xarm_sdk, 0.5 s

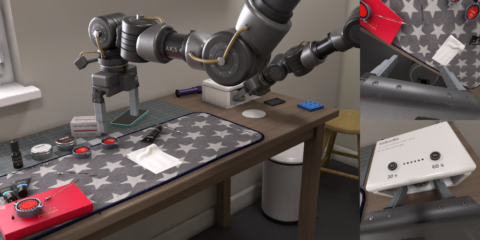R 564 -490 32, 72 -26 -64, -34 -94 0, 68. L 595 218 182, 0 0 -100, 0 -100 0, 110. Camera -16 957 546, 48 -80 -37, -86 -50 -4
right.set_servo_cartesian([563.9, -489.9, 32.5, -179.8, -49.9, -20.2])
right.set_gripper_position(529)
left.set_servo_cartesian([594.8, 217.7, 182.1, 180.0, 0.1, 0.0])
left.set_gripper_position(850)

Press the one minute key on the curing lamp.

right.set_servo_cartesian([523.7, -479.0, 102.7, -179.9, -40.6, -20.1])
right.set_gripper_position(110)
left.set_servo_cartesian([594.1, 217.8, 182.7, 180.0, 0.0, 0.0])
